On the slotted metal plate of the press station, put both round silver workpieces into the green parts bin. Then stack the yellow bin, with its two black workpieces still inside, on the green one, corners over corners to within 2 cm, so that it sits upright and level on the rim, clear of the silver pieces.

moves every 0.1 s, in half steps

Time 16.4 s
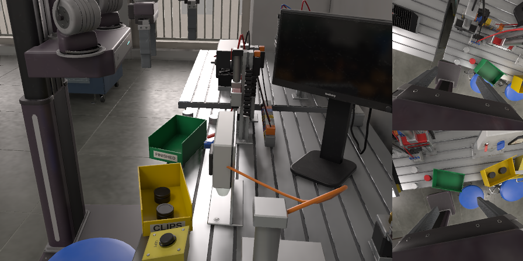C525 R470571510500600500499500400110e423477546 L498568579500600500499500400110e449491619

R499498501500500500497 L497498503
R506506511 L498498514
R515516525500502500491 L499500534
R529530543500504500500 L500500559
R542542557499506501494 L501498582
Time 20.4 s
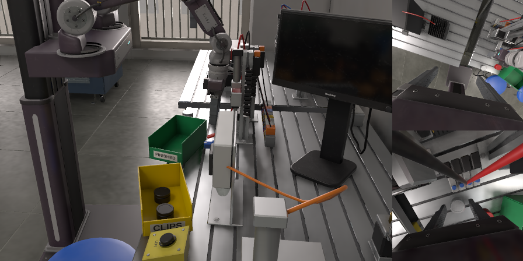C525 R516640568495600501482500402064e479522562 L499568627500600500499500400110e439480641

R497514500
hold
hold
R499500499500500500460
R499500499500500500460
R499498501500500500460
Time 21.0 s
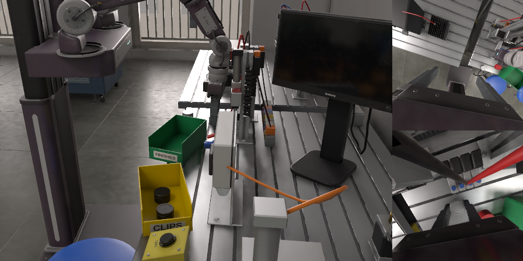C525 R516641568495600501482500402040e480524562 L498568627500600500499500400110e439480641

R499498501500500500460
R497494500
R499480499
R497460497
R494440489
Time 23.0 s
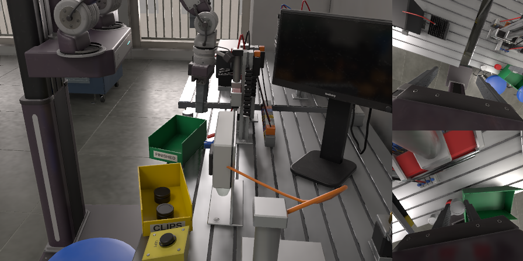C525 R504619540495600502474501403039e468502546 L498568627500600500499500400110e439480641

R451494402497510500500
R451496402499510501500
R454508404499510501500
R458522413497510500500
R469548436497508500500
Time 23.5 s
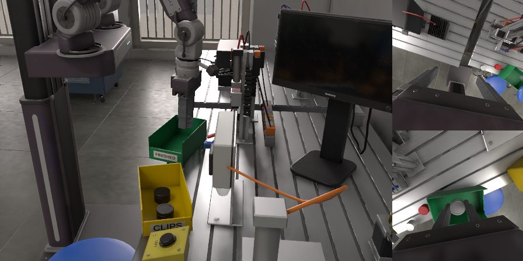C525 R492622516495600502465501406039e463501531 L498568627500600500499500400110e439481641

R481568464
R492574485
R497566497
R499548501
R499532501499500499514
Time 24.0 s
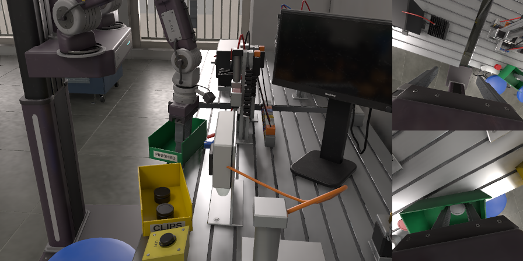C525 R491639513495600502465500406039e469513525 L499568627500600500499500400110e439481641

R499516501
hold
hold
hold
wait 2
R497478503
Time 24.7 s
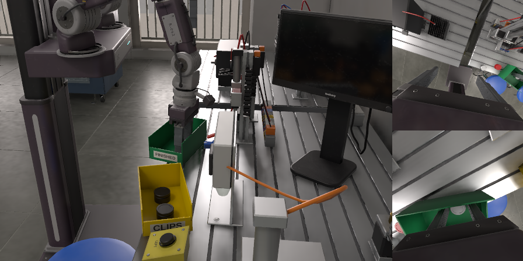C525 R491640513495600501465499406053e470515524 L498568627500600500499500400110e439481641

R497456506
R499432516
R500420530501500501503
R500426557
R500442581502500504504
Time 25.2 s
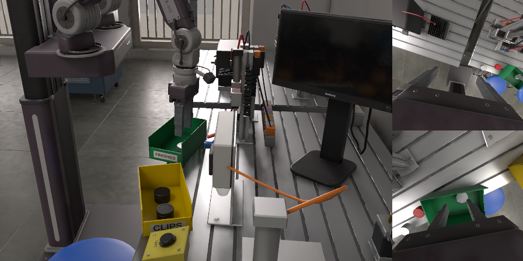C525 R491624519495600502465500406054e464502531 L498568627500600500499500400110e439481641

R500464595503500506500
R501482603503500506500
R501494606503500506500
R502498607503500506503
R502502607
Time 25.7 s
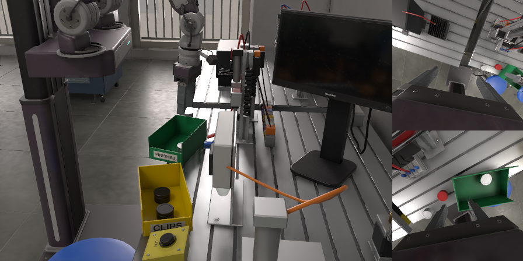C525 R492619545490600502465499407060e464498547 L499568627500600500499500400110e439481641

R501506606504500504500
R501514606504500504500
R502520602504500504504
R500528589504500504500
R499530572
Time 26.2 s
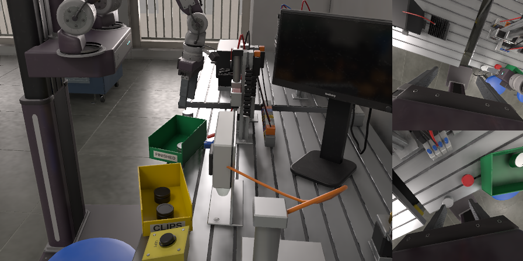C525 R493623571487599504465499406064e468502563 L498568627500600500499500400110e439481641

R500528551503500503500
R499520531
R498510514
hold
R500500500
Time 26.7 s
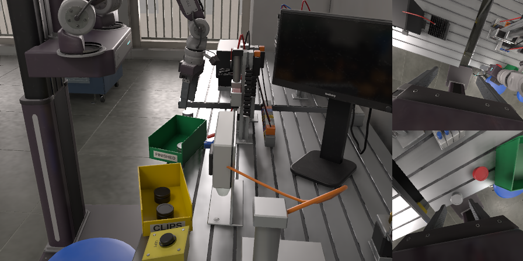C525 R493628579485599505465499406064e470506567 L498568627500600500499500400110e439480641

hold
hold
R497518500
R497536500
R500544500
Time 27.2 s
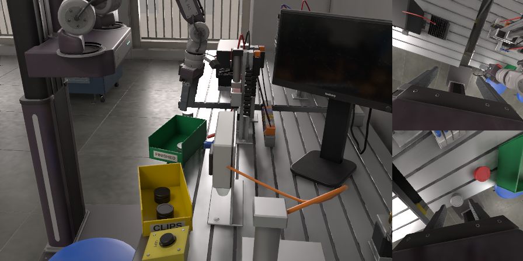C525 R493632579485599505465500407064e472509568 L498568627500600500499500400110e439481641

R500542500
R499536499
R497526500
R499514499
hold
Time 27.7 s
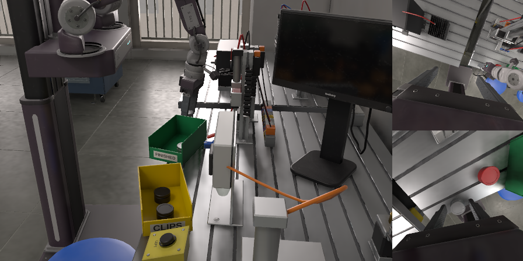C525 R493640578485599505465500406064e476516568 L498568627500600500499500400110e439480641

hold
R499498501500500500460
R499498501500500500460
R497498500500500500460
R499498499500500500461
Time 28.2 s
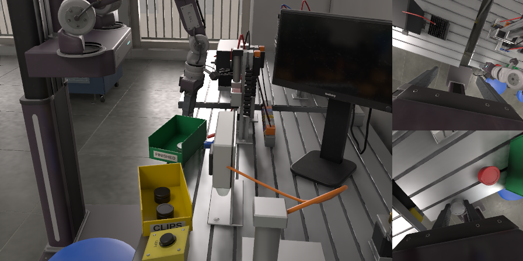C525 R493641578485599505465500406039e476516568 L498568627500600500499500400110e439481641

R499494499
R499480499
R497462497
R497440489
R495426479
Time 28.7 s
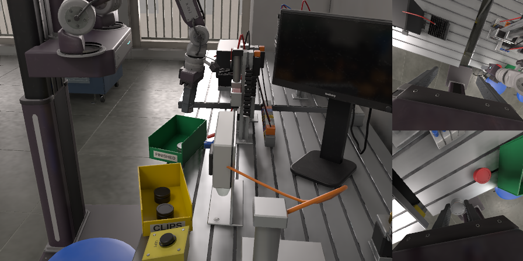C525 R493631577486599505465500406039e473510567 L498568627500600500499500400110e439481641

R494430471
R494442465
R496458469
R498472479
R498486490
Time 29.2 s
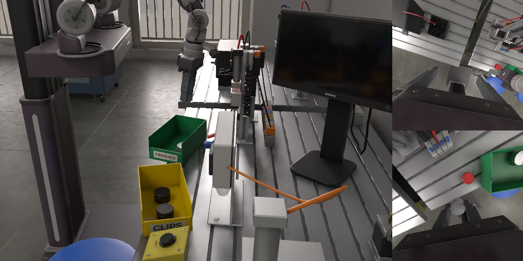C525 R492619570485599505465500406039e466500561 L498568627500600500499500400110e439481641

hold
hold
hold
hold
R495498479500506500500
R494496454500512500500
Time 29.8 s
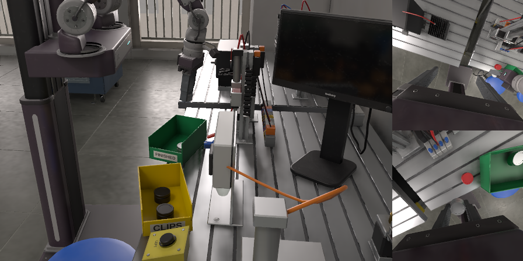C525 R492619568485599505463499407039e466500560 L498568627500600500499500400110e439481641

R491494427500518500500
R488492406500522500500
R488492394499524499500
R486496390497524500500
R486506393497526500500
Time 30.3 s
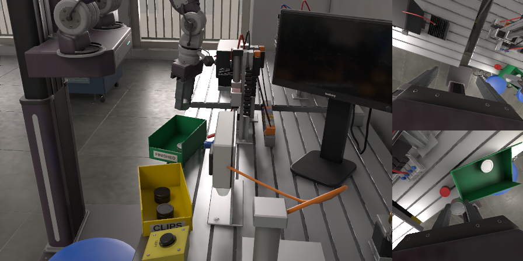C525 R490618544487599509446501416039e464498544 L498568627500600500499500400110e439481641

R488520400497526500500
R491546427497518500500
R494568456497508500500
R496574480
R500568494499500499500
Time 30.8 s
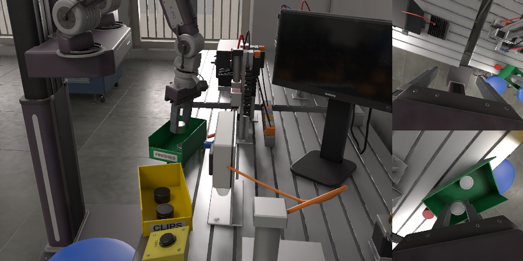C525 R488631528487599510435500424039e468508532 L499568626500600500499500400110e439481641

R499550501
R499534501499500499514
R499516501
hold
hold
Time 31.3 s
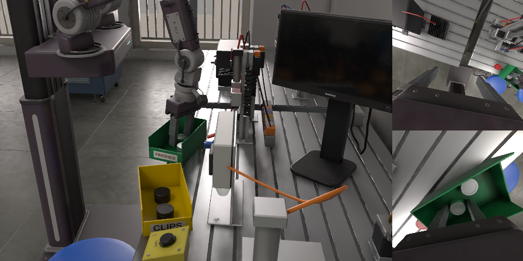C525 R488640528488599510435499424053e472514530 L498568627500600500499500400110e439480641

hold
hold
R497476500
R497450497
R494424483
R488412465500504500500
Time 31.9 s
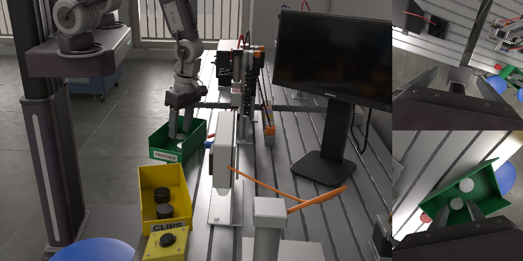C525 R488631526488599510435500424053e468507531 L499568627500600500499500400110e439481641

R484422437494514497500
R480442412488524495496
R477468395487528494500
R473488387485528492495
R473498384485526492500
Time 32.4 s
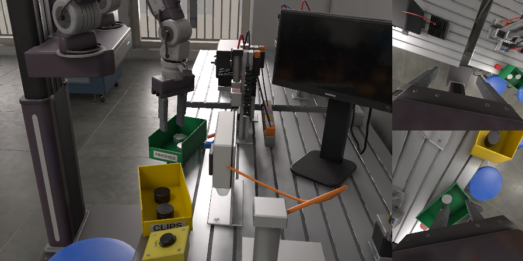C525 R483618504495600503422498438048e456498523 L498568627500600500499500400110e439481641

R473498384485526492500
R473498384484526494500
R472498382486526495496
R472498382486526495500
R472500382485526492500
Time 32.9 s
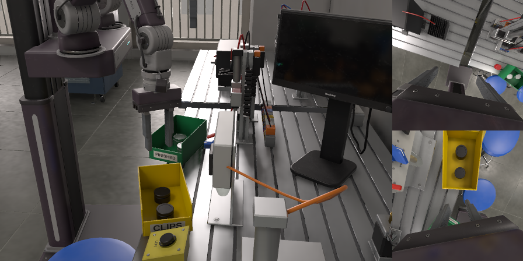C525 R476618473500600493409497458044e449502511 L498568627500600500499500400110e439481641

R473500384487522494500
R473500387487520494497
R475500396486522495500
R477502409486522495500
R484502434488518495500
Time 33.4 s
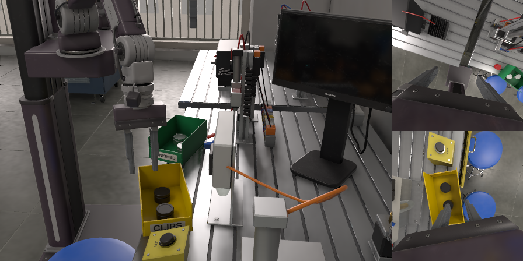C525 R470618445503598482403499477041e443510500 L498568626500600500499500400110e439481641

R490502461493514496500
R495500482
hold
R500498500497500500500
R499498501
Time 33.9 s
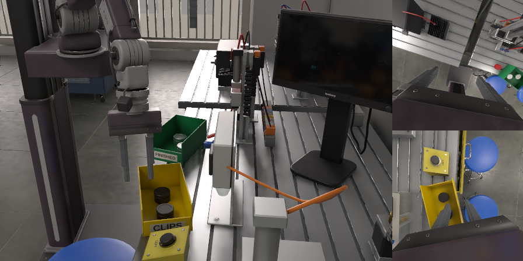C525 R469619440504598479402500483041e443512498 L498568627500600500499500400110e439481641

hold
R499508501
R499528501
R499544501
R499550501
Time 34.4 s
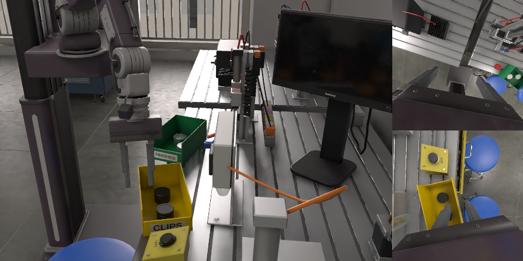C525 R469624440503598479401500483041e444516497 L498568627500600500499500400110e439481641

R497544503
R497534503
R499522501
hold
hold
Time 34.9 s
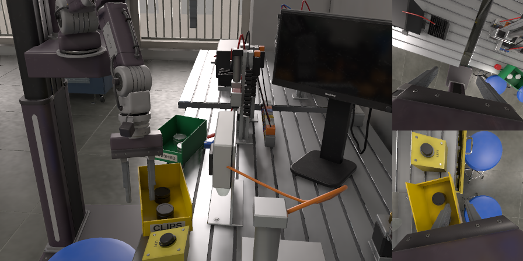C525 R469633440503598479401500483041e445521494 L498568627500600500499500400110e439481641

hold
R499498504500500500460
hold
R499498501
hold
hold
